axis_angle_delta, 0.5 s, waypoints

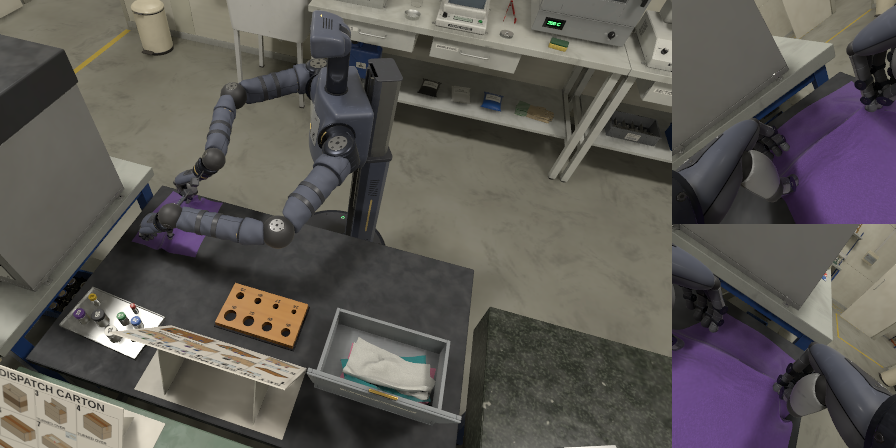R 590 132 849, 10 11 -99, 91 -41 4, 0, tips 12 43 120, 21 43 123, 2 50 125, -11 44 119, -28 49 109. L 664 271 844, -4 -12 -99, -84 53 -4, 37, tips 14 -21 124, 21 -73 125, 4 -73 125, -13 -73 121, -28 -75 109. Base. Camera 332 1229 2005, -16 -61 -77, -98 18 6

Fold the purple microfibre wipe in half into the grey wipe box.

right position: 0.0 0.0 0.0; thumb: 0.8 3.2 -1.9; index: -0.3 -1.9 -1.2; middle: 0.4 -1.3 -0.7; ring: 0.0 0.1 0.0; little: 0.0 0.0 0.0
left position: -0.2 0.0 -3.0; rotation: -0.13 -0.02 -0.99 0.6; gripper: 3.9; thumb: 0.0 0.1 0.0; index: 0.0 -0.1 0.0; middle: 0.0 -0.1 0.0; ring: 0.0 -0.1 0.0; little: 0.0 -0.1 0.0
base: 0.0 0.0 0.0
